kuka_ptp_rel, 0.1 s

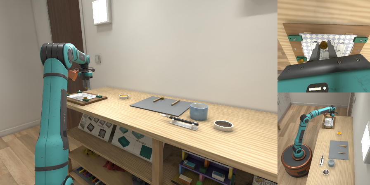R joints -60 20 78 0 82 -150, 463 687 927, 0 0 -100, 50 -87 1, 25. Base. Camera 36 -621 1180, 58 78 -23, 80 -60 -2

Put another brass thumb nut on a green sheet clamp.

PTP_REL {A1 -1.13, A2 1.75, A3 -2.68, A4 -0.19, A5 1.14, A6 -2.90}
GRIP(0.0)
